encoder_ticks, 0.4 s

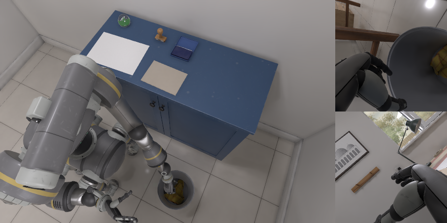R joints -3 20 -14 134 44 24 41, 508 -128 846, 70 69 17, 63 -71 30, 81, tips 13 -10 103, 18 89 104, 3 90 105, -11 90 102, -24 88 86. L joints 55 -3 -35 26 -110 12 50, 605 25 337, 52 21 -83, -4 97 22, 33, tips 12 -8 104, 13 -71 105, 5 -36 63, -8 -34 55, -18 -33 50. Torso joints 99. Camera 659 -44 1684, -22 35 -91, 90 44 -4
2013,2274,1892,3570,2547,2326,2510,81,13,-10,103,18,89,104,3,90,105,-11,90,102,-24,88,86,2675,2011,1647,2340,797,2185,2617,33,12,-8,104,13,-71,105,5,-36,63,-8,-34,55,-18,-33,50,99

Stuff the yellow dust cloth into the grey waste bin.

2013,2273,1892,3571,2547,2325,2510,81,13,-10,103,18,89,104,3,90,105,-11,90,102,-24,88,86,2663,2036,1595,2395,710,2178,2755,34,12,-8,105,13,-72,105,5,-36,63,-8,-34,55,-18,-33,50,99
